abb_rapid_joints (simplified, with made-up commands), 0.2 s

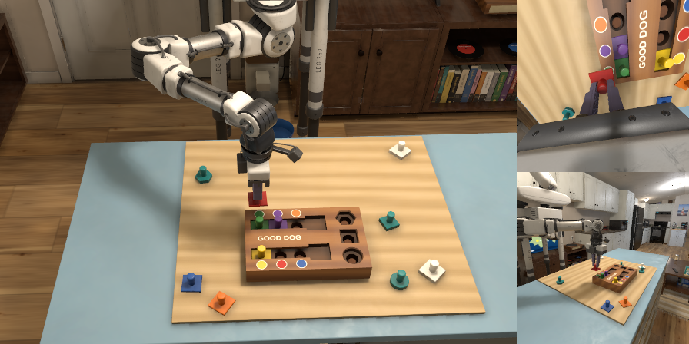R joints 62 98 -84 111 100 -93 -43, 694 -49 121, -1 0 -100, 100 4 -1, 17. Torso joints 605. Base. Camera 1606 -74 1093, -71 2 -71, 3 100 0
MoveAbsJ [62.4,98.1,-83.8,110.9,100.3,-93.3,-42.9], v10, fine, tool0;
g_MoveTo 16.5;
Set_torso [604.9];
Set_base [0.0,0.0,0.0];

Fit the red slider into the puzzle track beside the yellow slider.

MoveAbsJ [53.5,98.9,-85.0,103.6,99.9,-92.8,-41.0], v300, fine, tool0;
g_MoveTo 6.9;
Set_torso [603.8];
Set_base [0.0,0.1,0.0];
